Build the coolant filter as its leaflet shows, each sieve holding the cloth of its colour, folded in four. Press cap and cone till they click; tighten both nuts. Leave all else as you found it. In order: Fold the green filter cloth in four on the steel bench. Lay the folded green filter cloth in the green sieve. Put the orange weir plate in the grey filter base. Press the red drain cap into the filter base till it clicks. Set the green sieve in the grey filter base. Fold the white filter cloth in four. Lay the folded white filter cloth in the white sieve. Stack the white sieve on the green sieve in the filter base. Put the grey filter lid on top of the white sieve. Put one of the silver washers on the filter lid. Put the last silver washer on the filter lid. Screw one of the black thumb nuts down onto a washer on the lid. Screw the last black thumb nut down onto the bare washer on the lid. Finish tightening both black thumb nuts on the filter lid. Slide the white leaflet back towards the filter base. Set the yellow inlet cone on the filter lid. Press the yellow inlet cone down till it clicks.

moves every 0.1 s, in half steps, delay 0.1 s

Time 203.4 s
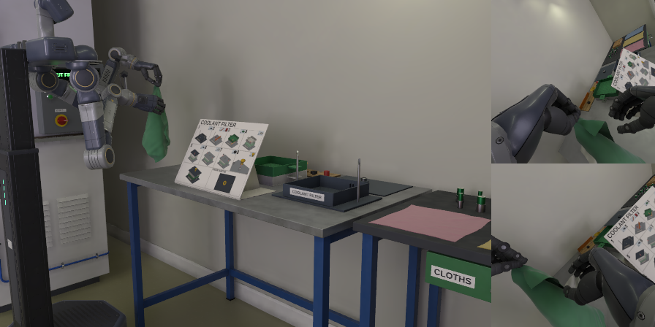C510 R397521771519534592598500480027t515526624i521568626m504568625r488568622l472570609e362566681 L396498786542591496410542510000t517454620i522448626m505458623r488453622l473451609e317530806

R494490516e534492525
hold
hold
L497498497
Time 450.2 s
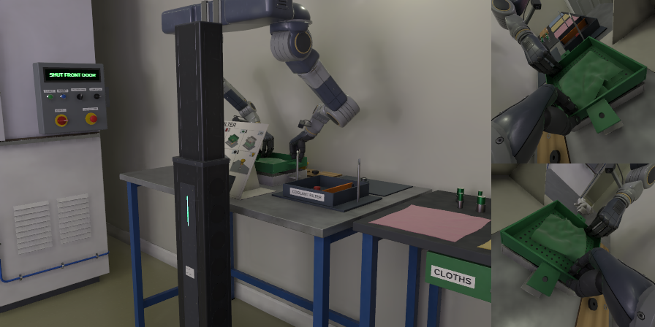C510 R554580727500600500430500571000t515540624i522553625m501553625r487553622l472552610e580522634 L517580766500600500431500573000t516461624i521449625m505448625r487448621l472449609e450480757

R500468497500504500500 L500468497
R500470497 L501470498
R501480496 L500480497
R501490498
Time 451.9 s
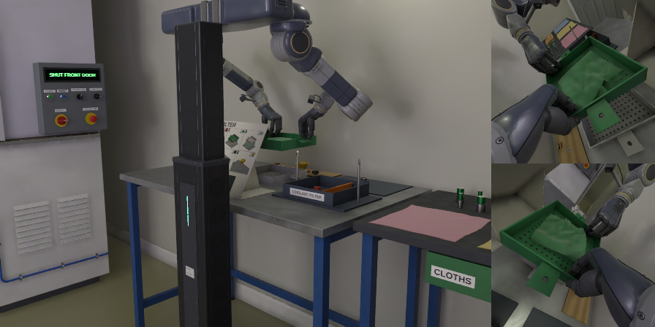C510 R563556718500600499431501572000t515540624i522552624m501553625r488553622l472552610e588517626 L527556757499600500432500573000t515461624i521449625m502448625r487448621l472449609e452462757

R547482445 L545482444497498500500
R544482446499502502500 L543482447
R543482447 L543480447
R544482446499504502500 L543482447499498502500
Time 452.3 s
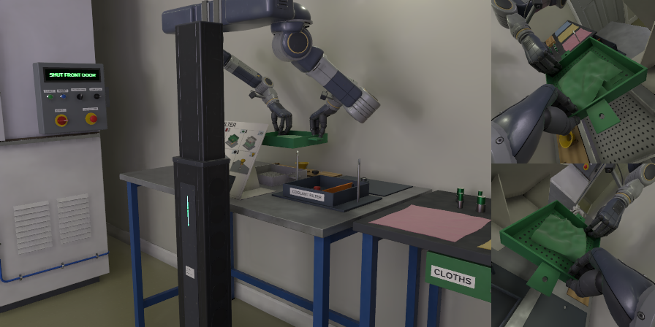C510 R573553706499600499431500572000t515540624i522553625m503553625r488553622l472552610e591517615 L537553745499600499432500573000t515461624i521449626m501448625r487448621l472449610e459459758

R541486446 L540486448
R539494446e502498460 L536494447
R536498447499502502500e500498462 L533498447
R533498447e497502462 L533498447
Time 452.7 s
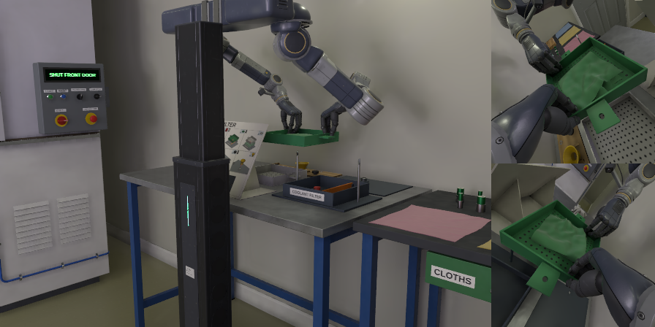C510 R582550695499600499431500573000t515540624i522552624m503553625r488553622l472552610e591517605 L546550734498600498432500573000t515461624i521449626m501448625r487448621l472449610e468456757

R533498447e496502463 L532498448
R533498447 L532500448
R533498450 L532500448
R533498450 L532500448
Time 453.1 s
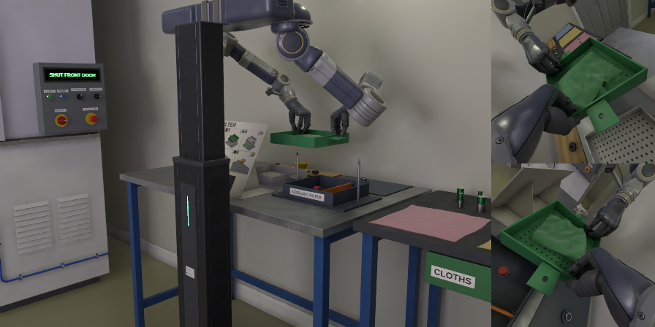C510 R590550684498600499431500573000t515540624i522553625m503553625r488553622l472552610e590518597 L554550723498600498432500573000t515461624i521449626m501448625r487448621l472449610e477455755

R534498448 L532498448
R533498447 L532498448
R532498448e496494471 L532500448
R532498448e497492472 L530500450
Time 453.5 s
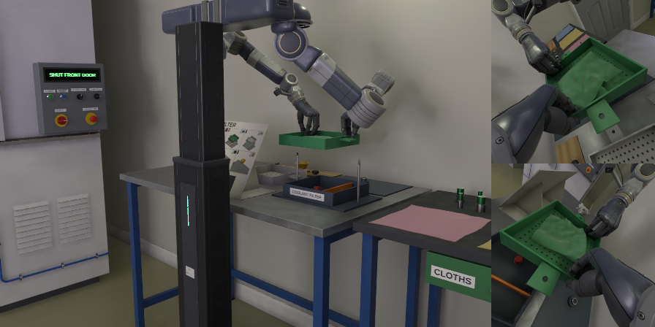C510 R598550672498600499431500572000t515540624i522553624m503553625r488553622l472552610e588519590 L561550711498600498432500573000t515461624i521449626m501448625r487448621l472449610e487453752

R524498445e491496470 L523498446
R512498440e484502466 L511500442
R505498437e479504462 L504500438
R502498437 L502500437
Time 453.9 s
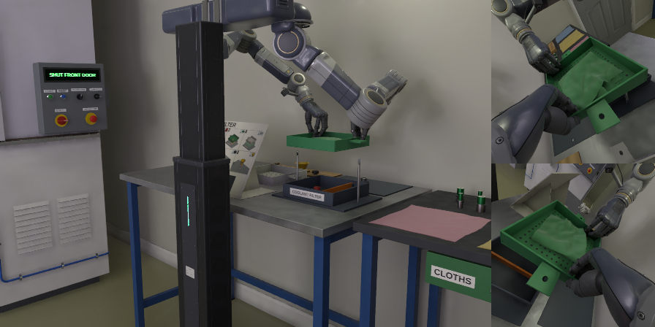C510 R603551660498600499431500573000t515540624i522553625m503553625r488553622l472552610e585518582 L567550700498600498432500573000t515461624i521449626m501448625r487448621l472449610e497451747

R504500438 L502500437
R504500438 L501500439
R501498457 L501500457
R501498483 L498500483
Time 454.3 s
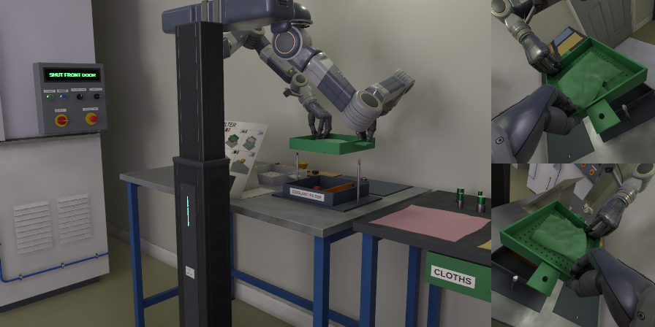C510 R604551647498600499431500573000t515540624i522553625m503553625r488553622l472552610e579519574 L568551686498600498432500573000t515461624i521449626m501448625r487448621l472449610e506448740

hold
Ri498479489m503485491r500493497l502495498
R496496502
hold
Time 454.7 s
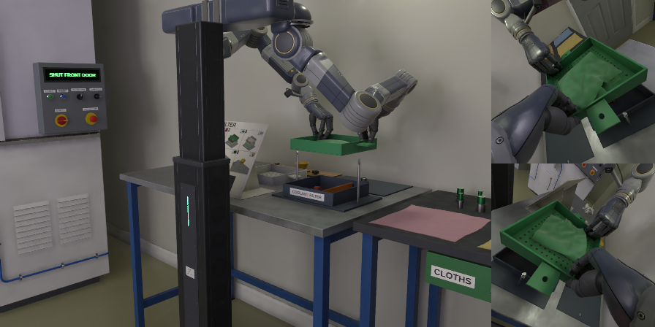C510 R605551645498600498431500572000t515540624i521553624m502553625r488553622l472552610e579519574 L568551684498600498432500573000t515461624i521449626m501448625r487448621l472449610e507448739

Ri499480490m503484490
R491504492 L488504493
R483510486 L480512486
R477514484i498479489m500488494 L474516484
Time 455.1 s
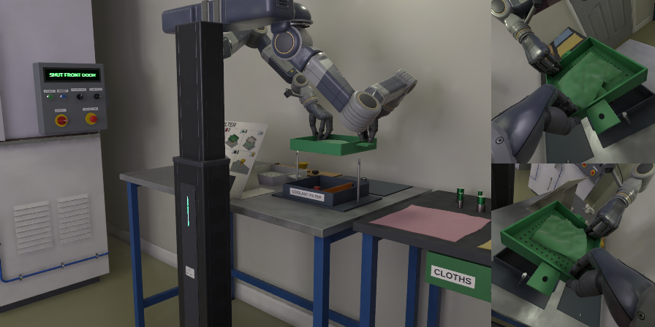C510 R604552644498600498431500572000t515540624i521553625m506552625r487553622l472552609e576521573 L567552683498600498432500573000t515461624i521449626m501448625r487448621l472449610e508448738

R474516481499504502500m499489495 L473516483
R474516481 L474516481
R477516481t504542475m500488493 L474516481499498502500
R483514486m501487492 L482516488
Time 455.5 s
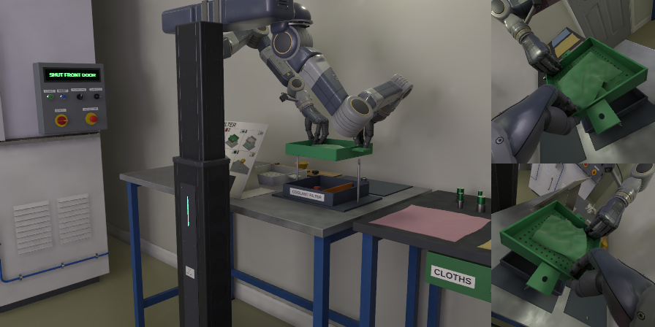C510 R599555640498600498431500573000t515540624i521552625m504553626r487553622l472552609e572523571 L563555679498600498432500573000t515461624i521449626m501448625r487448621l472449610e509448737

R491514495e494502495 L491516495
R497514500m499489494 L494516501
R499512502i498480489m496493497 L496514502
R497508500 L496508502
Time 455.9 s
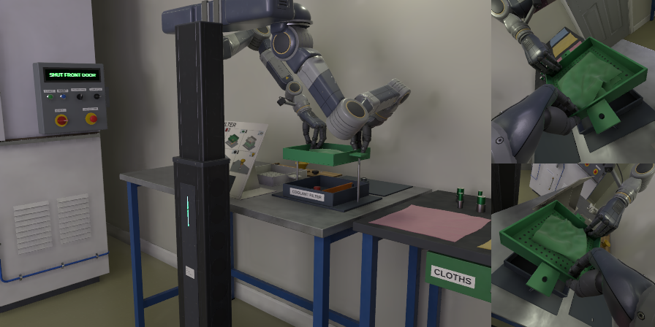C510 R598559639498600498431500573000t515540624i521552625m508553625r487553622l472552609e569525570 L561559677498600498432500573000t515461624i521449626m501448625r487448621l472449610e511451737

Rm499489494r502492496
R497498497 L496500499
Rt505542475m500488493l503495498
hold
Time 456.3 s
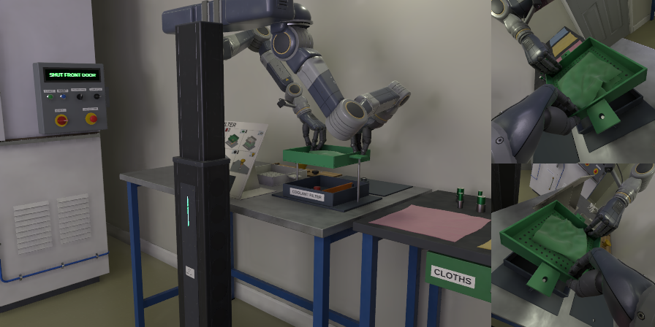C510 R598561639498600498431500573000t515540624i521552625m506553625r488553622l472552609e568525570 L561560678498600498432500573000t515461624i521449626m501448625r487448621l472449610e511452737

hold
R499498502m497490495r500493497
L497500503
R497500500
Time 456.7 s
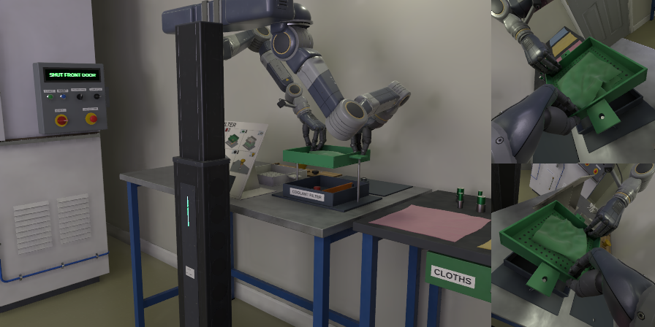C510 R598561639498600498431500573000t515540624i521552625m507553625r488553622l472552609e568525570 L561561677498600498432500573000t515461624i521449626m501448625r487448621l472449610e511452737

R497500500t506542475m500487493r502492496 L496500502
R497502500 L496502502
R497502500m502485492 L496504502
R497504500m504484491r501493497 L496506502
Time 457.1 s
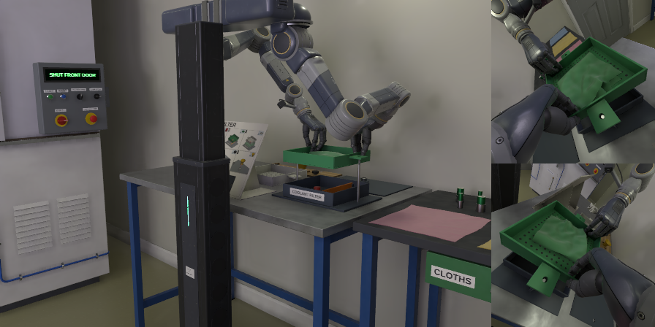C510 R598561639498600498431500573000t515540624i521552625m501552625r488553621l472552609e568525570 L561561678498600498432500573000t515461624i521449626m501448625r487448621l472449610e511453737

R497504500 L496506502
R498504499m500488494 L497504500
R498504499 L497504500
R498504499 L496506499
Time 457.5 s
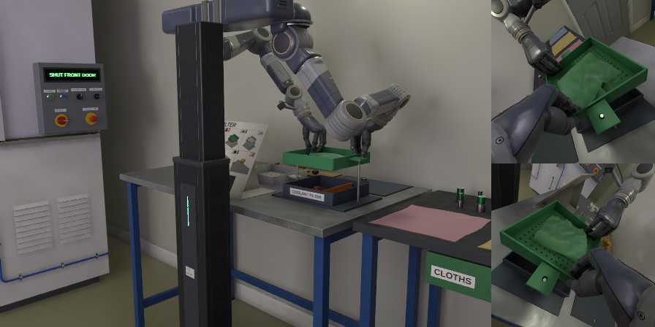C510 R598563639498600498431500573000t516540624i521552625m506553625r488553622l473552609e567526570 L561563678497600498432500573000t515461624i521449626m501448625r487448621l472449610e511454737

R497504500m498490494 L494506501
R497504500 L496504502
R496504499 L496504502
Rm500487493r501492496 L497502500
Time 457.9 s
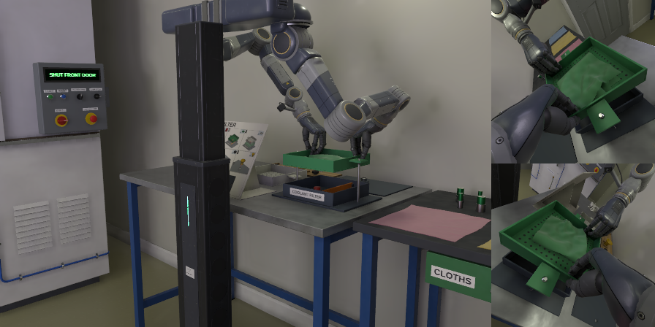C510 R598564639498600498431500573000t515540624i521552625m505553625r487553622l472552609e567526570 L561564678497600498432500573000t515461624i521449626m501448625r487448621l472449610e512455737

R498498499
Rm502486492
Rm504484491
R497500500 L496500502
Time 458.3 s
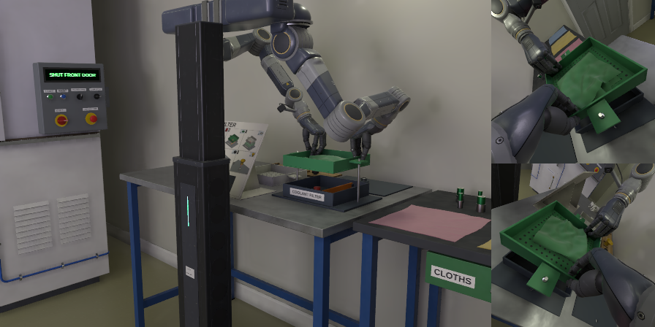C510 R598565639498600498431500573000t515540624i521552625m501552625r487552621l472552609e567526570 L561565678498600498432500573000t515461624i521449626m501448625r487448621l472449610e512456737

R497510500m502486493l502495498 L496510502
R496520499m500488494 L494520501
R497524497 L496526499
R498524499m503485492 L497526500
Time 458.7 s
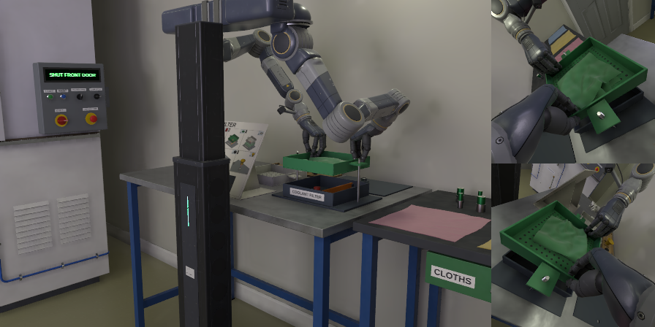C510 R597567639498600498431500573000t515540624i521552625m502552625r487552621l472552609e566527571 L561567678497600498432500573000t515461624i521449626m501448625r487448621l472449610e512458738

R497524500 L496526502
R497524500 L494526501
R497524500m503485491l502495498 L496526502
R498524499 L497526500
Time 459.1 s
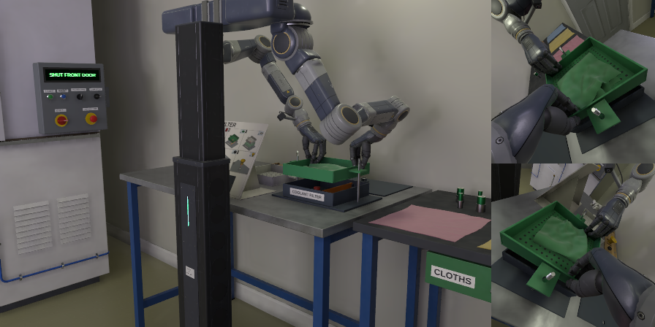C510 R597573639498600498431500573000t515540624i521552625m501552625r487552621l472552609e564529572 L561573678498600498432500573000t515461624i521449626m501448625r487448621l472449610e513464738

R498524499 L497524500
R497522500t505542475m500489494 L494522501
R497516500m499490495 L494518501
R497510500 L496512502
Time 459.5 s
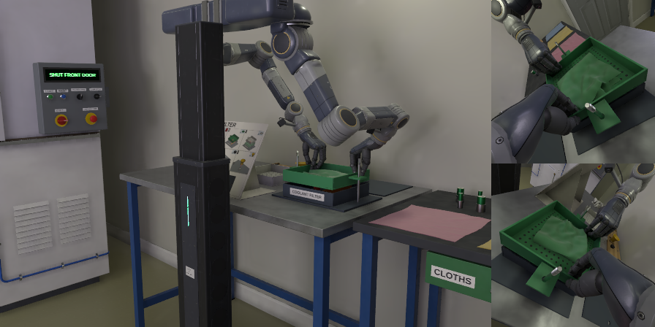C510 R598579639498600498431500573000t516540624i521552625m507552625r487552621l472551609e563530573 L561579678497600498432500573000t515461624i521449626m501448625r487448621l472449610e513469738

R498506499 L497508500
R498504499 L497506500
hold
R498502499
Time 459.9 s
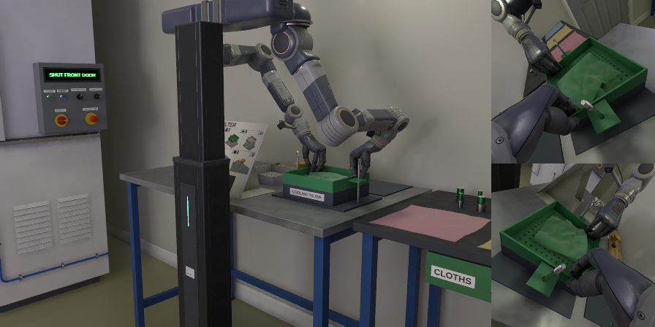C510 R598581639498600498431500573000t515540624i521552625m506553625r487552621l472552609e563530573 L561581678498600498432500573000t515461624i521449626m501449625r487448621l472449610e513472738

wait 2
R497500500499502502500t503531485i499486493m499492496r501495498l501496499 L496502502499500502500t507457475
Rt500510497i499496498m500498499r500498499l500499500 L496500502t504469484i498515492m503505496r500500499l500499500
Rt500499500i499501500m500501500r500501500l500501500 Lt501493496i500498498m502495499r500495500l499489501
Rt500498500i499502500m501502500r500503500l499502500 Lt500508500i499488500m501489501r500491500l500485500
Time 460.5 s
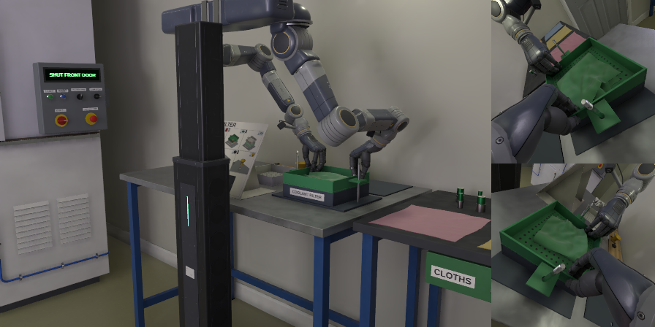C510 R598581639498600497431500572000t516539625i523553625m506553626r487552621l472552610e563530573 L561581678497600498433500574000t515461624i523449626m502448625r487448621l472449609e513472738

R498500499t500497499i500503500m501503500r500504500l500502500 Lt499511501i495485501m500488501r500492500l500489500
Rt500496499i500504500m501505500r500505500l500505500 Lt499513501i497488500m501489501r500490500l500494499
Rt500490499i499512500m499510500r500510500l499518500 Lt499506501i499495500m501496500r500494501l501496499
Rt500492500i499509501l500513500 Lt500501500i500500499
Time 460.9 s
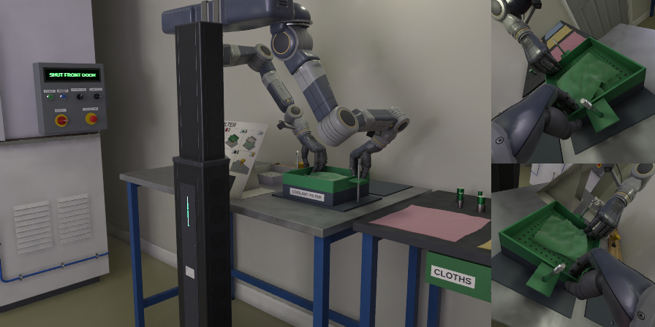C510 R598581639497600497432500573005t515536624i522556625m507556626r487557621l473555610e563530573 L561581678497600497432500573020t515470624i521435626m503436625r487438621l472435610e513472738

Rm498506500l501507499
Rt500499501m498502500l501501499 Li500501500
hold
Rt500501500
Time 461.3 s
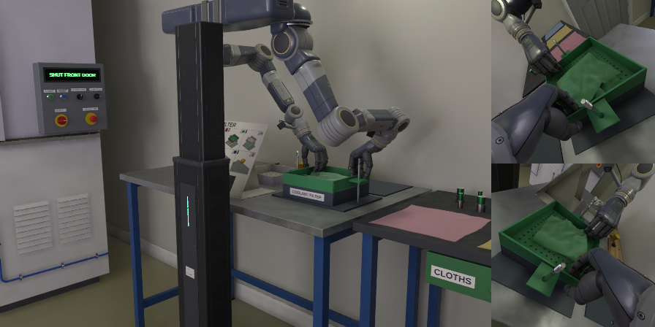C510 R598581639497600497432500573022t515528624i521565626m505565626r487565621l473567609e563530573 L561581678497600497432500573022t515471624i521435625m504435625r487435622l473432609e513472738

hold
hold
R494498501
R493498502 L496498502
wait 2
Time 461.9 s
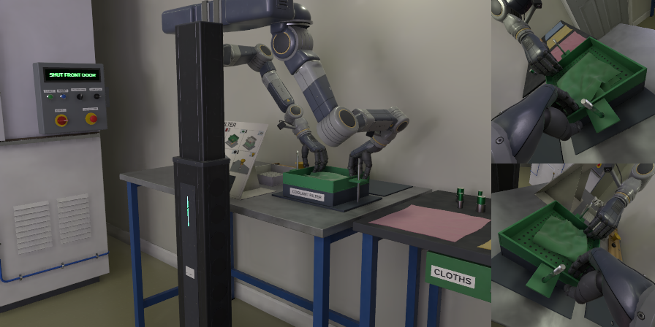C510 R597581639497600497432500573021t515529624i521565626m504565626r487565621l473568609e563530573 L561581678497600497432500573021t515471624i521435625m504435625r487435622l473432609e513472738

L497500500
hold
R497492500e507494495 L497492500
R497478500e508490493 L497478500
R497470500 L497470500
